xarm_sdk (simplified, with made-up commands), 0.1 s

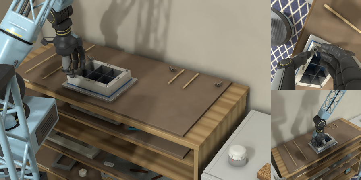R 623 23 96, 15 -1 -99, 99 7 15, 29, tips 0 -27 176, 30 24 178, 0 25 178, -30 24 178. Camera -851 -687 1010, 80 25 -54, 25 -97 -6
arm.set_servo_cartesian([623.2, 22.7, 96.2, 171.4, 1.4, 94.1])
arm.set_gripper_position(160)
arm.move_thumb(0.0, -27.1, 175.7)
arm.move_index(30.3, 24.3, 177.7)
arm.move_middle(0.0, 24.9, 177.9)
arm.move_ring(-30.3, 23.9, 177.9)

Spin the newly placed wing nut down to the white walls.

arm.set_servo_cartesian([623.6, 25.9, 97.1, 171.4, 1.4, 94.1])
arm.set_gripper_position(169)
arm.move_thumb(0.0, -27.7, 176.1)
arm.move_index(30.3, 25.3, 177.7)
arm.move_middle(0.0, 25.0, 178.1)
arm.move_ring(-30.3, 25.1, 178.0)
